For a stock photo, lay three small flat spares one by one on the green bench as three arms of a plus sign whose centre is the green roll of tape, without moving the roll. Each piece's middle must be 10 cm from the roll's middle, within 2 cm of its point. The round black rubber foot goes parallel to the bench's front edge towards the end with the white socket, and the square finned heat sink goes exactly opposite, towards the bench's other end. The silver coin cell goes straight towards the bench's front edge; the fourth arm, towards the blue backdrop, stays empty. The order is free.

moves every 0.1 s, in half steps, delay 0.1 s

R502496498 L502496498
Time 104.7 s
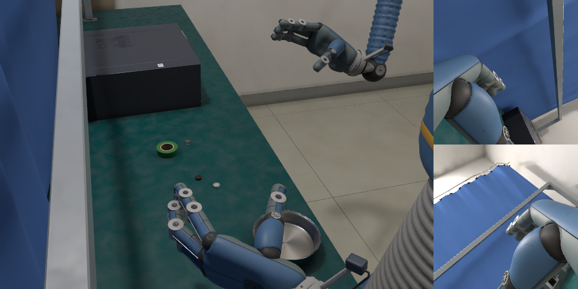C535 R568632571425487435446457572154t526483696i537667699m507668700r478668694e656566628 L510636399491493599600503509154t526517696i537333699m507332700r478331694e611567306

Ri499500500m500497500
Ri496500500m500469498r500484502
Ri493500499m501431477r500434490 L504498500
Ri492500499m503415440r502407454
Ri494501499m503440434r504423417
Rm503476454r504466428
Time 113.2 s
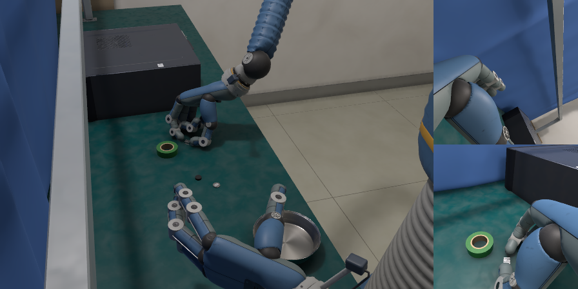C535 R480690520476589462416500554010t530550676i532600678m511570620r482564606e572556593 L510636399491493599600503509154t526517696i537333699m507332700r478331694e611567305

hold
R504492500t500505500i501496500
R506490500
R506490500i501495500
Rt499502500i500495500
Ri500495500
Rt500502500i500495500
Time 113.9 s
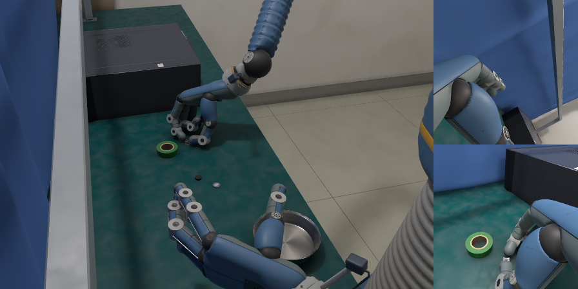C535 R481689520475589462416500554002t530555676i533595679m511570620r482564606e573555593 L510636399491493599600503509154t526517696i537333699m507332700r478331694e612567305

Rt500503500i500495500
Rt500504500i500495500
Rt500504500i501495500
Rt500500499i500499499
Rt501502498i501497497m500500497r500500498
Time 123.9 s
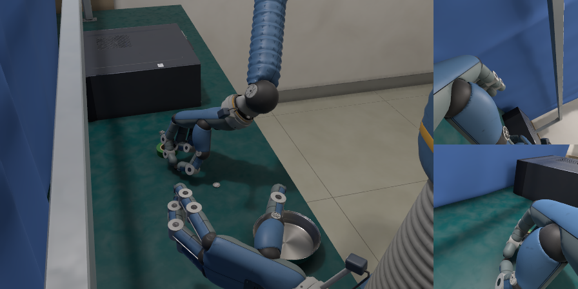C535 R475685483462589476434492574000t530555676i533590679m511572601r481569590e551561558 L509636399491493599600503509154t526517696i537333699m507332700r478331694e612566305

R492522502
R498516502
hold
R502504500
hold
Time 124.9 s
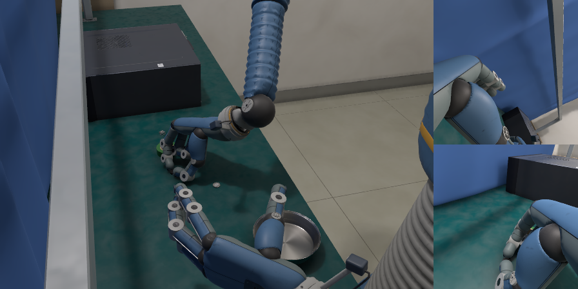C535 R473689484458589480440490579000t530555676i533590679m511572601r481569590e550566551 L510636399491493599600503509154t526517696i537333699m507332700r478331694e612567305

R502488500t500496501i500504500
R504480498500500500500t500494501i499505500
R512466498500496498500t500494500i499509500m500498508r500497507
R522456496498488496500t500498500m500499509r500498508
R542450494498482496500m500500510r500498509
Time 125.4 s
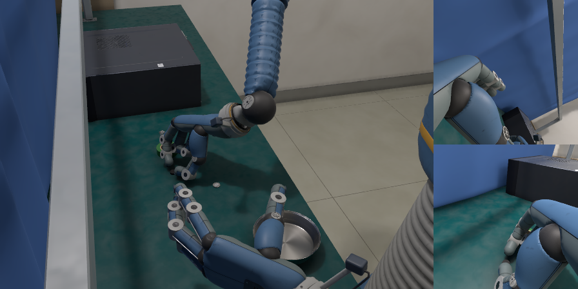C535 R474686484459589479439490579010t530548676i532599679m511570606r481567594e550565552 L510636399491493599600503509154t526517696i537333699m507332700r478331694e612566305

R560452492496476494500t500501500m499500510r500499509
R576460490496474494500i500500499m499499508r500498508e518472558
R582470488496474494500m500500506r500499505
R588484486496474492500
R590494484496474494500r500500501
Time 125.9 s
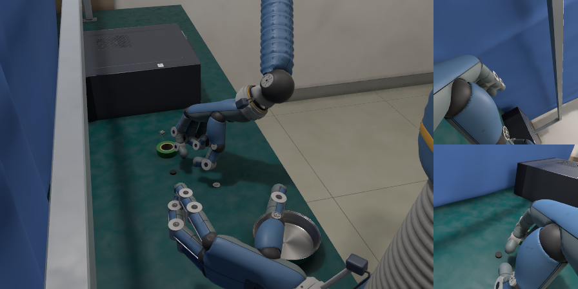C535 R487678481466590471427494568011t530549676i532601678m511570619r481564606e553557563 L510636399491493599600503509154t526517696i537333699m507332700r478331694e612567305

R590504486496472492500
R586514488496474492500
R572520490496476494500
R552520492496482496500e512514520
R532516494
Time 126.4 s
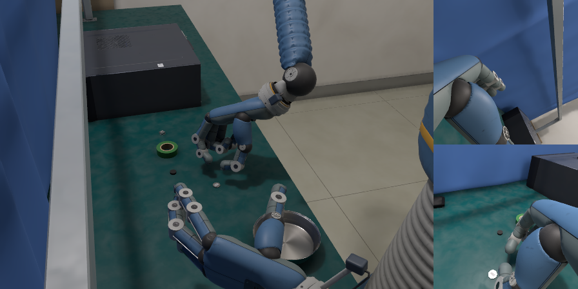C535 R504680478476590464416499553011t530549676i532601678m511570619r481564606e557556571 L510635399491493599600503509154t526517696i537333699m507332700r478331694e612567305

R516506496
hold
R504496500500500498500
hold
R502496500
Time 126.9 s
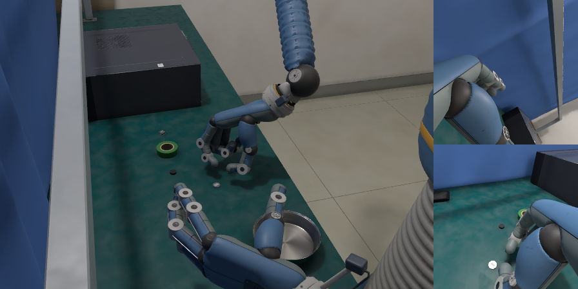C535 R507682478478590462414500551011t530549676i532601678m511570619r481564606e558557573 L510636399491493599600503509154t526517696i537333699m507332700r478331694e611567305

hold
R498498494
R492502482
R486506472
R484512468
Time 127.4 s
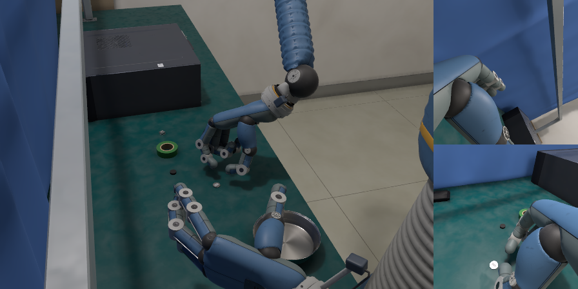C535 R506682476478590462414501551011t530549676i532601678m511570619r481564606e558557572 L510636399491493599600503509154t526517696i537333699m507332700r478331694e611566305

R486518470
R490526476
R494528484
R498524490
R500516496
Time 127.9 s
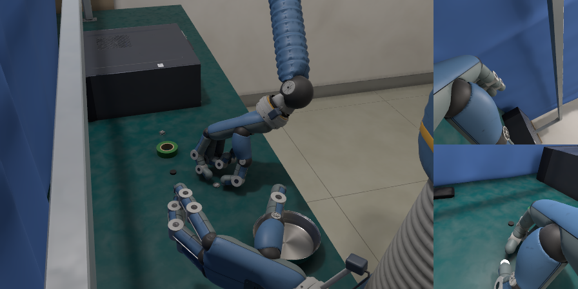C535 R503688471478590462414501551011t530549676i532601678m511570619r481564606e554560565 L510636399491493599600503509154t526517696i537333699m507332700r478331694e612566305

R502508498
R502504500
hold
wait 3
R502498500t500504500i500496501
R502500500t500505500
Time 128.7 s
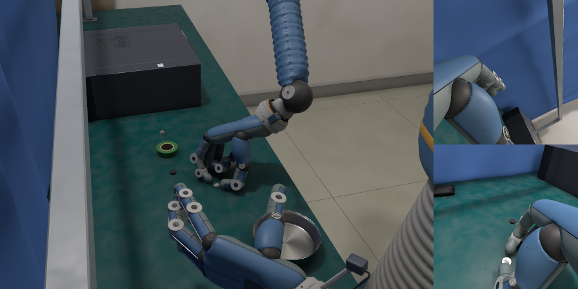C535 R503690471478590462414501551011t530549676i532601678m511570619r481564606e554562563 L510636399491493599600503509154t526517696i537333699m507332700r478331694e612566305

Ri500495500
Rt499503500i500495500
Ri500495500
Rt500502500i501495500
Rt500503500i501495500
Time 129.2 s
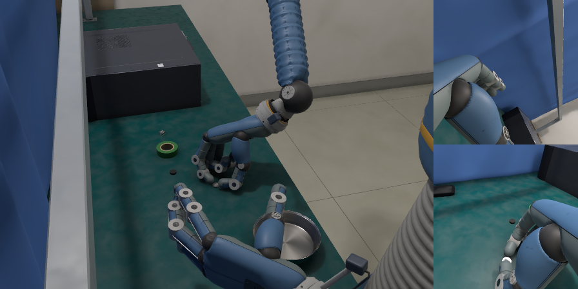C535 R503690471478590462414500551002t530555676i532594679m511570619r481564606e554562563 L510636399491493599600503509154t526517696i537333699m507332700r478331694e611566305

Rt500499499i500499499
Rt500502498i500497498m500500498r500500498
Rt500504498i501496497m500499495r500500495
Ri501495498m500499495
Rt500506499m500500495r500500495
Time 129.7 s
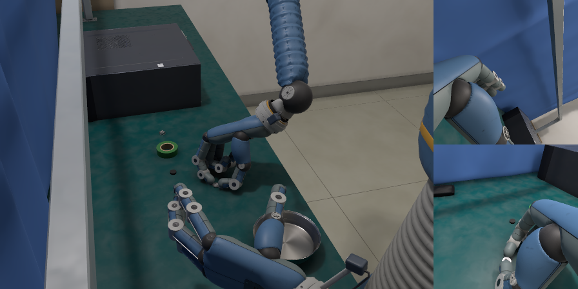C535 R503690471478590462414500551001t530554675i533592678m511570617r481564604e554562563 L510636399491493599600503509154t526517696i537333699m507332700r478331694e611567305

R502494500m500500495r500500495
R502488502m500500495r500501495
R500480506t500505498i501494497m500500495r500501496
R498468514500504502500t500503498i500496498m500500495r500501496e504490514
R494460532500508500500t500502499i500497499m500500495r500501497
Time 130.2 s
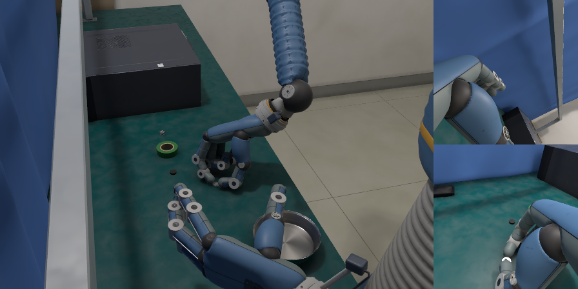C535 R503689471478590462414500551000t530555676i533592679m511570609r481565596e554561564 L510636399491493599600503509154t526517696i537333699m507332700r478331694e612566305

R488454554500512500500m500501498r500502498
R480458576500514500500m500501500r500501500
R476466590500516500500t501504498i501496498r500501500
R474478600500516500500m500501499r500501499e532486558
R474488602500516500500t501505498i501495498m500501497r500501498
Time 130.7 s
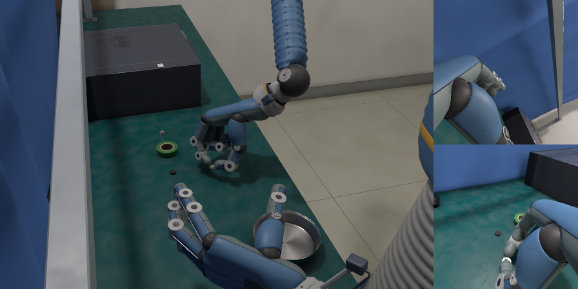C535 R500681483475590464418500558001t530555676i533592679m511571605r481567593e558556573 L510635399491493599600503509154t526517696i537333699m507332700r478331694e612567305

R474500604500516500500t500503499i500497498m500501498
R474510602500516502500t500502499m500500501r500500501
R474520596500518502500i500497499m500499503r500499503
R478528584500518502500m500499504
R484532568502516500500t500503499e506518506
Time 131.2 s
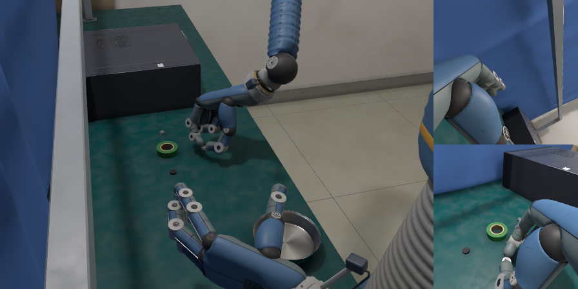C535 R494682504471590466425501566002t530554676i533592679m511571605r481568593e565554585 L510636399491493599600503509154t526517696i537333699m507332700r478331694e612567305

R490532548502512500500e500524496
R496526528502508500500
R498520514i501496498m500500499r500500499
R500512506t501504499m500501497r500501498
R502508502t500502499i500498498
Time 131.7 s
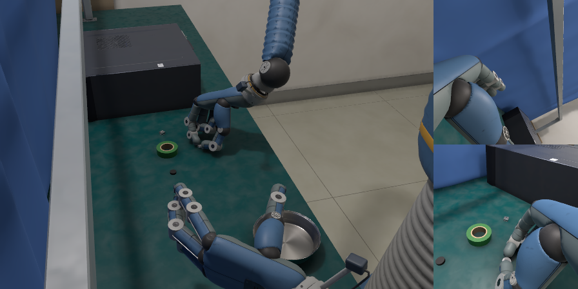C535 R491689514469590469431501572001t530554676i533592679m511571607r481567594e567557587 L510636399491493599600503509154t526517696i537333699m507332700r478331694e612567305

Rm500499500r500500501
Rt500503499i500497499m500499502
hold
Rt500504499i501496498m500501499r500500499
Ri501496498m500501497r500501497
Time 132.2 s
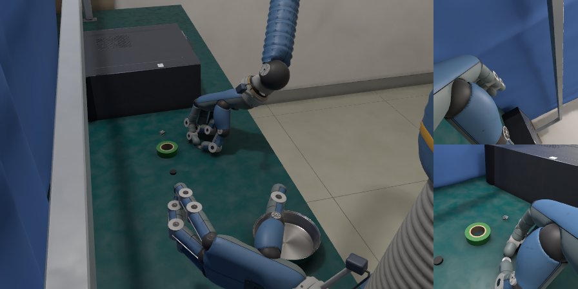C535 R491690515468590469431501572001t530554676i533592679m511571606r481567594e567558586 L510636399491493599600503509154t526517696i537333699m507332700r478331694e612567305

Rt500505499i501495498m500501496
Rt500504499i500496498m500500498
R502498500t500501500i500499500m500500501r500499501
Rt500499500i500501500m500500503r500499502
R502496500t500497500i500502500m500500502
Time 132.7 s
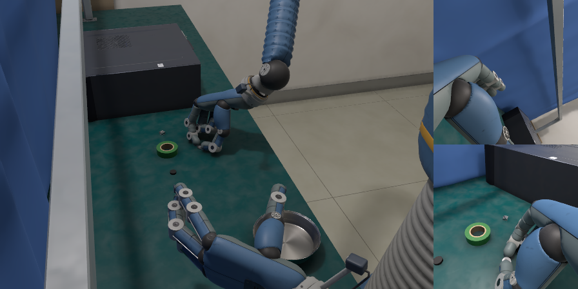C535 R491690515469590469431501572002t530554676i533592679m511572603r481568592e567558586 L510636399491493599600503509154t526517696i537333699m507332700r478331694e612567305

R502494498t500496500i500504500
R504488498t500495500i500505500
R504478498t500488501i498515500m500499507r500498506
R508464498t499484505i496520505m500498510r500498508
R514450500t498483516i495519518m499499511r500499509
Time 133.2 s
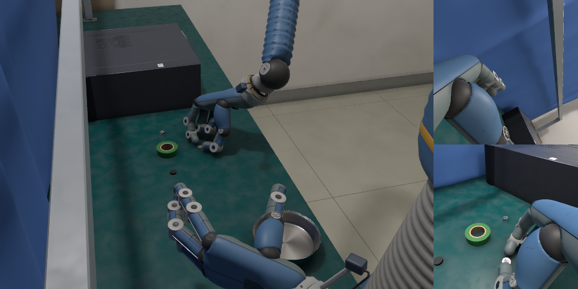C535 R491689515469590469431501572012t530548676i532600679m511571607r481567595e567557587 L509636399491493599600503509154t526517696i537333699m507332700r478331694e612567305

R526436500t497487519i497510516m499500507r500499507
R538426500t497490514m500500504
R552426496500500500500t498496505i499504503m500500502
R560428498t500498501i499504502r500500501e528480534
R566432496t500499500m500500501
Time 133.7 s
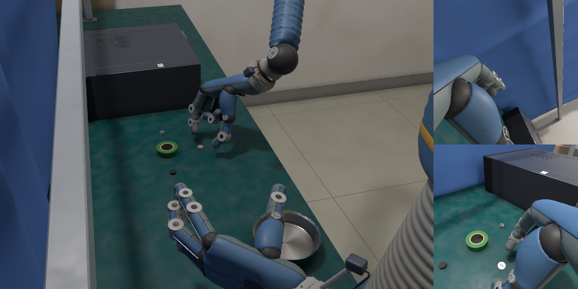C535 R496677515468590470431500573043t527526697i527620697m511570619r482565606e571551592 L510635399491493599600503509154t526517696i537333699m507332700r478331694e612567305

R570436498
R572438496t500501499
R572442496t500501500
R560450498
R544458498
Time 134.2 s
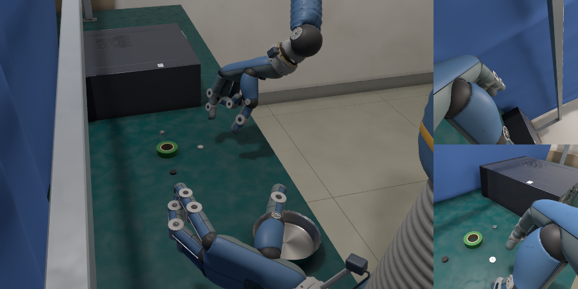C535 R510664514468590470431500573044t527527696i527623698m511570619r482565606e578548600 L510636399491493599600503509154t526517696i537333699m507332700r478331694e611567305

R526474498
hold
R506494498
hold
hold
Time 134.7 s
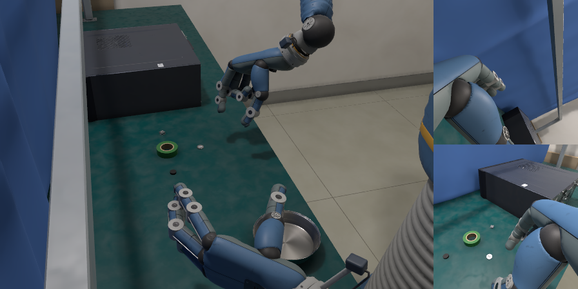C535 R515659514468590470431500573044t527527697i527623698m511570619r482565606e581546602 L510636399491493599600503509154t526517696i537333699m507332700r478331694e611567305

hold
hold
hold
hold
hold
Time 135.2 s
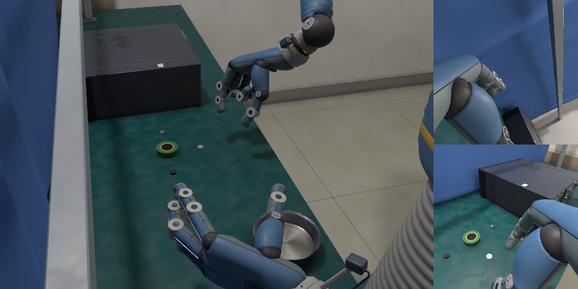C535 R515659514468590469431500573044t527527697i527623698m511570619r482565606e581546602 L510636399491493599600503509154t526517696i537333699m507332700r478331694e611567305

hold
hold
hold
hold
hold
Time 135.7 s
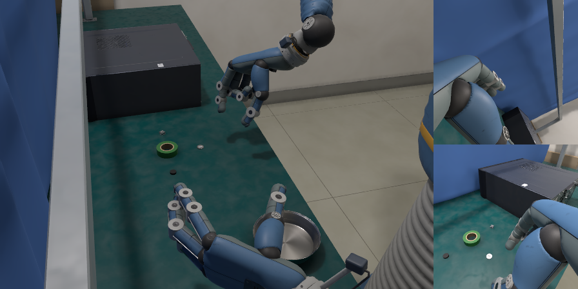C535 R515659514468590469431500573044t527527697i527623698m511570619r482565606e581546602 L510636399491493599600503509154t526517696i537333699m507332700r478331694e611567305

done
